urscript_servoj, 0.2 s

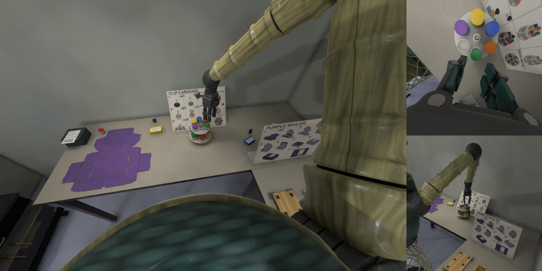R joints 134 19 23 106 -45 -42 -4, 732 -173 236, 0 0 -100, 69 -72 0, 41. Torso joints 716. Base. Camera 126 -15 781, 64 -13 -76, -19 -98 0
servoj([2.3351, 0.3264, 0.3932, 1.8439, -0.7936, -0.7403, -0.0618])
rq_move(162)
set_torso([0.716])
set_base([0.000, 0.000, 0.0000])

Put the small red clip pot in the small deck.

servoj([2.3397, 0.3287, 0.3950, 1.8425, -0.7890, -0.7493, -0.0663])
set_base([0.000, 0.000, -0.0003])
